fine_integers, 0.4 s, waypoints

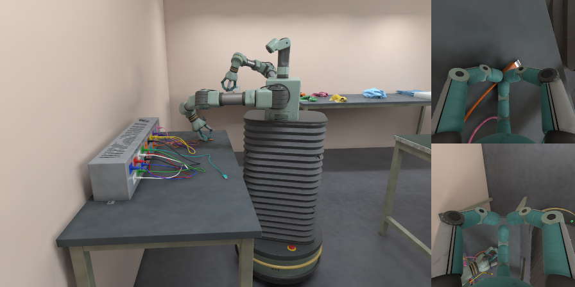R 423 -412 268, 36 -13 -93, -87 31 -38, 13, tips 0 -14 132, 12 7 132, -13 8 133. L 461 -18 5, -52 -12 -85, -83 -19 53, 4, tips 0 10 133, 9 -4 133, -9 -5 133. Base. Camera 11 1543 487, 24 -92 -30, -97 -24 -2
42265,-41235,26755,-16587,23585,-4647,1297,0,-1444,13220,1231,707,13238,-1274,758,13269,46097,-1768,507,20804,-16613,-4812,394,0,975,13282,874,-433,13315,-933,-461,13281,0,0,0

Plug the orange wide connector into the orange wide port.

42378,-41201,26715,-16626,23505,-4682,1271,0,-1402,13143,1209,682,13245,-1244,773,13283,46216,-1674,94,20778,-16645,-4842,69,0,973,13246,759,-424,13238,-230,-112,13291,0,23,1
